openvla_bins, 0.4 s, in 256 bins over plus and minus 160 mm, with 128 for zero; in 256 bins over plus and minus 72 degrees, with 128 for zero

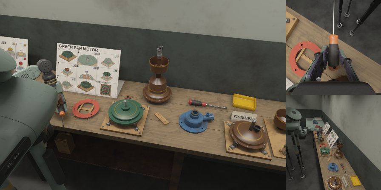R -448 75 1222, 22 91 35, -93 31 -21, 32. Base. Camera 934, 1 -76 -65

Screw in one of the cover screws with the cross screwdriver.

142 121 119 126 167 137 57 128 128 128
